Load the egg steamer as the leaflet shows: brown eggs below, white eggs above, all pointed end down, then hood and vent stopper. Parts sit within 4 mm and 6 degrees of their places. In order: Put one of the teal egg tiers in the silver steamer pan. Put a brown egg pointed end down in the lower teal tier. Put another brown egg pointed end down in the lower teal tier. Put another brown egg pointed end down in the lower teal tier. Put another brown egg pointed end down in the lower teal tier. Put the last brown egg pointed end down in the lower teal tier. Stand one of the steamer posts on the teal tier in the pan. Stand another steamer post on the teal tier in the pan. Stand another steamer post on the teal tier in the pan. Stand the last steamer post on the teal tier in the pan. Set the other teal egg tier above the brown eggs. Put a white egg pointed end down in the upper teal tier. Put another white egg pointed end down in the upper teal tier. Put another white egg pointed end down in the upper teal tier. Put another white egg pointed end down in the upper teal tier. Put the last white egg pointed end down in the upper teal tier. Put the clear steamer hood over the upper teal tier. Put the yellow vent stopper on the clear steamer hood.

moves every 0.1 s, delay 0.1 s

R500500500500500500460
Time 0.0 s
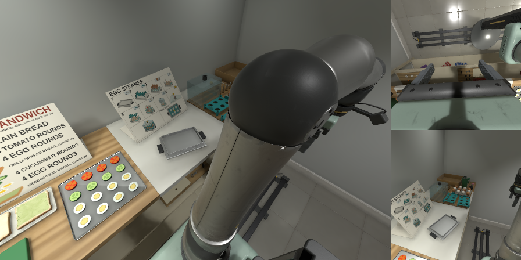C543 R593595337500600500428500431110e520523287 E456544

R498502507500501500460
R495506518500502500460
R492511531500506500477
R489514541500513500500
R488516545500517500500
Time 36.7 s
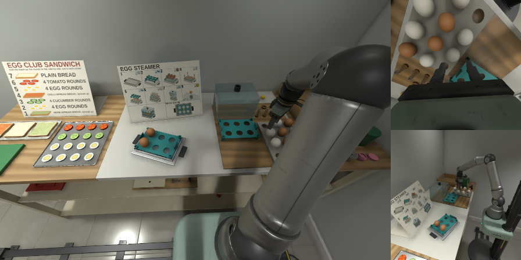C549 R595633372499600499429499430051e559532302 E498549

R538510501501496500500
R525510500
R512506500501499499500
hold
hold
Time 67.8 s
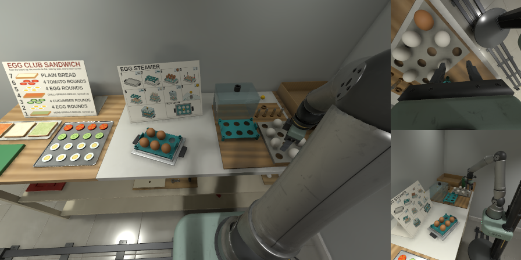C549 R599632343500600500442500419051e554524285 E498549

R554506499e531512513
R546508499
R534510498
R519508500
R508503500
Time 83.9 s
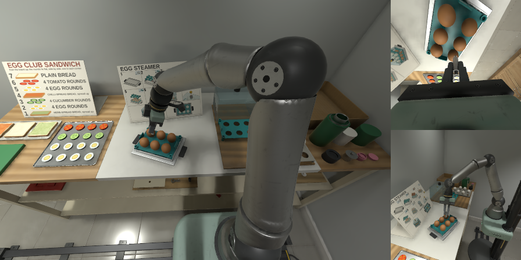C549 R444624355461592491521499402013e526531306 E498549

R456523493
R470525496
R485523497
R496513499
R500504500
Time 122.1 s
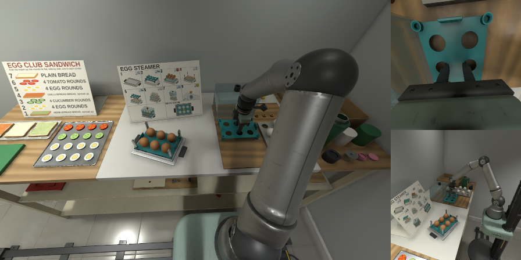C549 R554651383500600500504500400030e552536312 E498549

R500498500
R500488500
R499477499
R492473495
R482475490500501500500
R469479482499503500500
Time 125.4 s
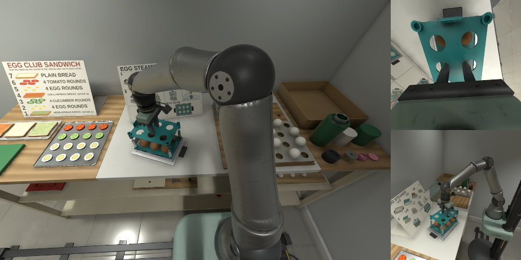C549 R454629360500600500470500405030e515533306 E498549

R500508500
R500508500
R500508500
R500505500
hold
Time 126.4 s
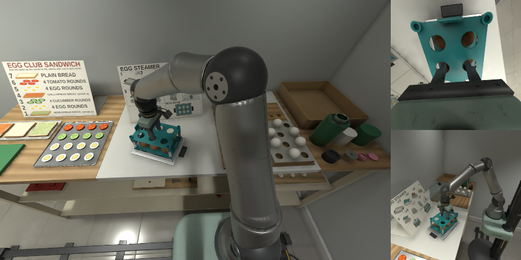C549 R453634360500600500469500405048e514534307 E498549

R500493500
R500483500
R505476500
R512475501
R525479502500501500500
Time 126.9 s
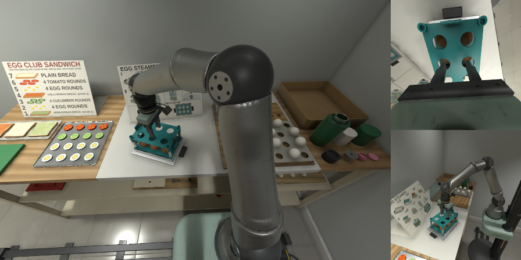C549 R455626360500600500469500405048e517531303 E498549

R541486504500502500500
R550493505500503500500
R553497504500504500500
R553500504500504500500
R554501504500503500500
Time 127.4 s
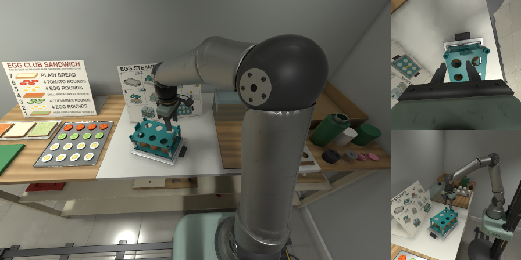C549 R479620362500600501464500407048e527525292 E498549

R553503505499503500503
R553503504499504499500
R553504505500504499500
R553504504500504500500
R554505504500504500500
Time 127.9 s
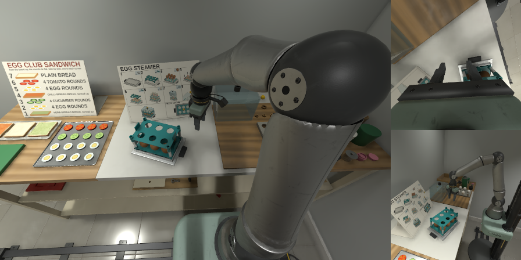C549 R509622365500600500458500409051e533523287 E498549

R554505504500504499500
R553506504500504499500
R553506505500504500500
R553506505500504500500
R553506505500503500500
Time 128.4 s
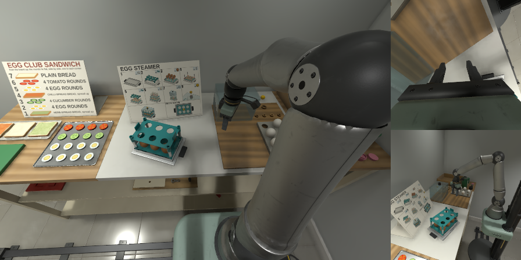C549 R539625367500600500451500413051e540523288 E498549

R553507504500503499500
R553507504500504499500
R553507504500504500500
R553508504500504500500
R552510505500504499500
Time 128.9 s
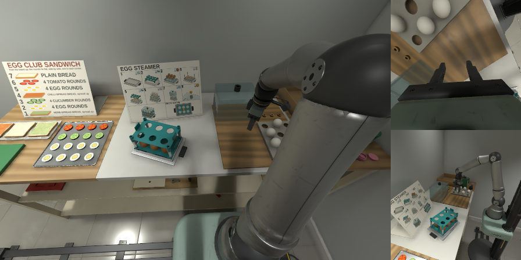C549 R569629369499600500445499416051e548526294 E498549

R551511505501503499500
R544512504501502500500e523510512
R532513502
R518510501
R506504501
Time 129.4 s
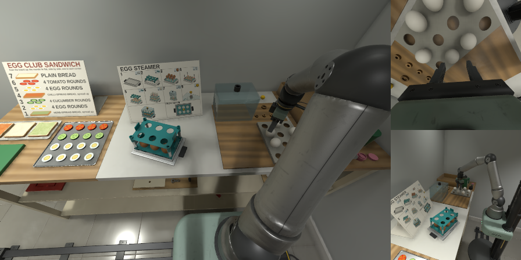C549 R592636371499600500442500419051e558531301 E498549

R501501500
hold
hold
hold
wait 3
R500510501
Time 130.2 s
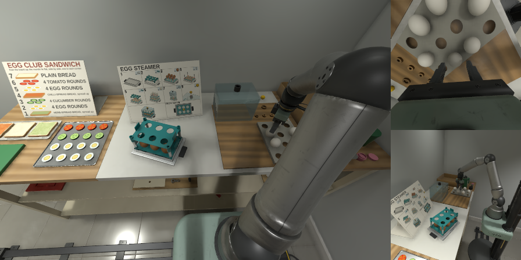C549 R592636371500600500442500419051e559531301 E498549

R500520502
R500523502
R500518501
R500513500
R500508500
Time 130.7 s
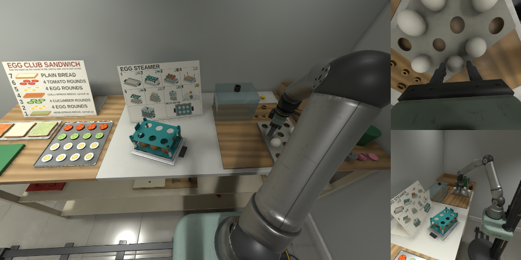C549 R592646372500600500442500419051e561535305 E498549

hold
R500501500
R500501500499500500487
hold
R499500500500500500500
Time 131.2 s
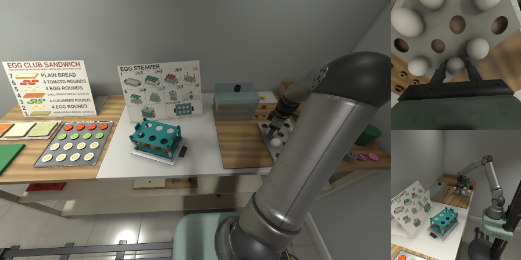C549 R593647372500600500442500419042e561535306 E498549

hold
R499498500
R499489500
R497479499
R486474498
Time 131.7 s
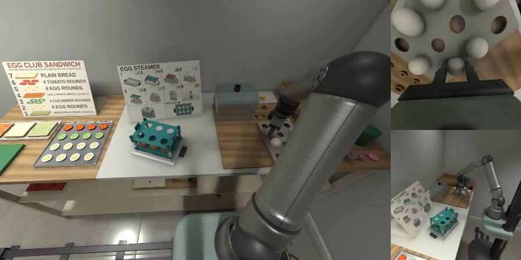C549 R592644372500600500442500419042e560533303 E498549

R472474498
R460477496
R452481495
R448484495500499500500
R447486495
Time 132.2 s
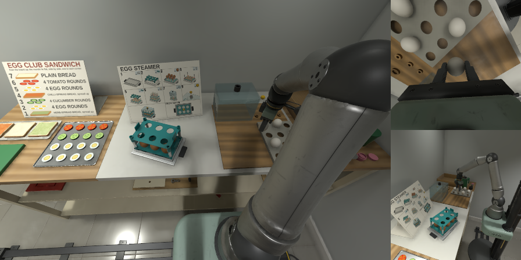C549 R572631370500600500442500419042e548526294 E498549

R447487494
R447489495
R447490495
R447489495499499500500
R446490494
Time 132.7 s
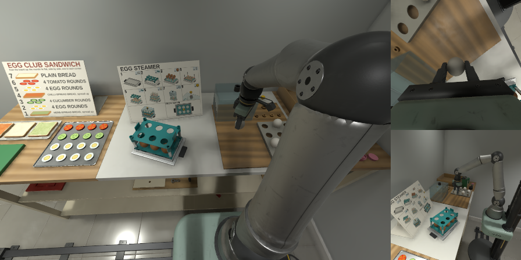C549 R543625367501600500443500418042e539523287 E498549

R446491495500499501500
R447491495
R447491495
R446492495500499500500
R446492495
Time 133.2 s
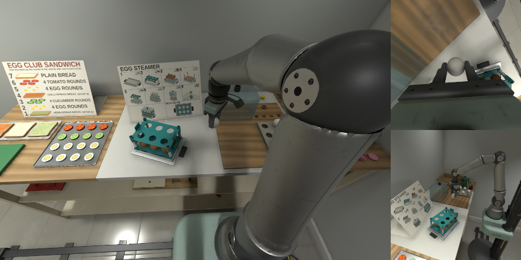C549 R513620364500600500444500417042e533522285 E498549

R446492494
R446493495
R446494495
R446494495500499501500
R446494494
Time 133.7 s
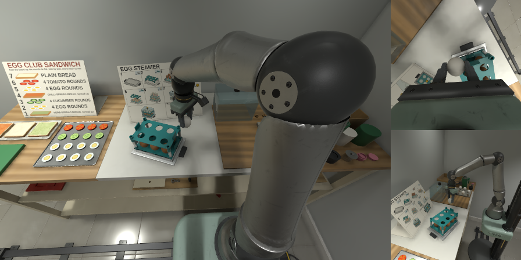C549 R482616361501600500444500417042e526524291 E498549

R446495495500499500500
R446497495
R446499495
R446503494
R450507495500499501500
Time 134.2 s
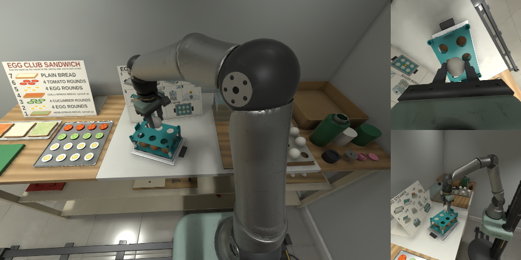C549 R452614358501600500445500416042e514530301 E498549

R463512496
R479514498
R491509500
hold
R500500500
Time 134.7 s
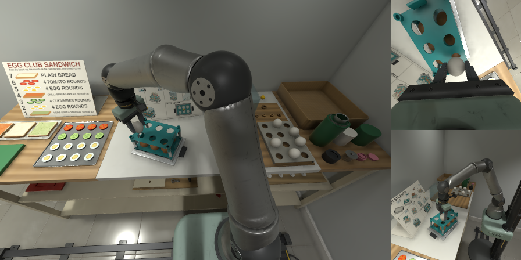C549 R438619357500600500446500416042e508535306 E498549

hold
hold
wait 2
R500507500500500499500
R500514500
R500516501
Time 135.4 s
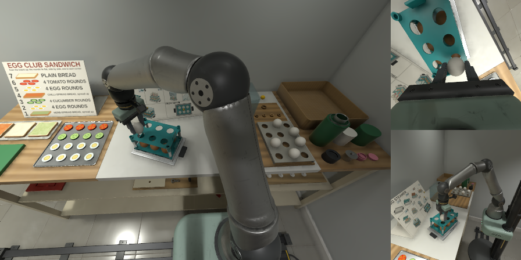C549 R438623357501600499446500416042e507536307 E498549

R501514500
R500512500
R500508500
R500504500
hold
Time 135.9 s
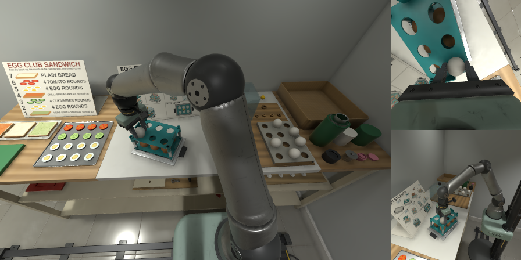C549 R438628357501600500446500416042e506537308 E498549

hold
hold
hold
R500500500500500500510
R500500500500500500509
hold
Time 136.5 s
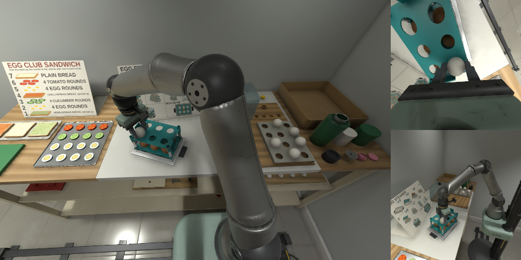C549 R438628357501600500446500416052e506537308 E498549

hold
R500494500
R500484500
R507478500
R519479500
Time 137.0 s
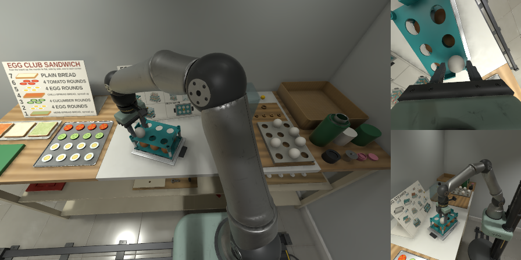C549 R439622357501600500446500416051e508535306 E498549

R533484500500501500500
R545490500
R553496500500502500500
R554499500
R554501499500502499500
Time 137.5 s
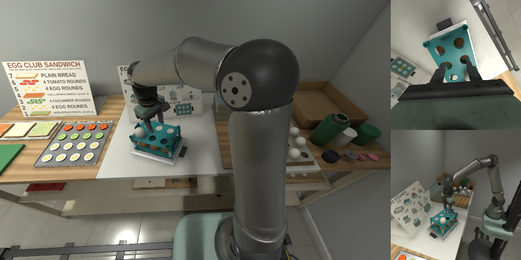C549 R463617357500600500444500417051e521526295 E498549

R554502500500502499500
R554503500500502500500
R554504500500502500500
R554504499499502500500
R554505500500502500500
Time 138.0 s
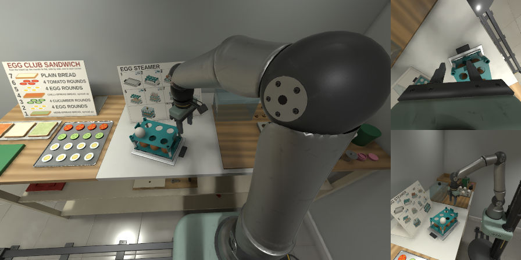C549 R494619357500600500441500419051e529522283 E498549

R554505500500502499500
R554505500500502499500
R554506501500502500500
R554506500500502500500
R554507500500502499500
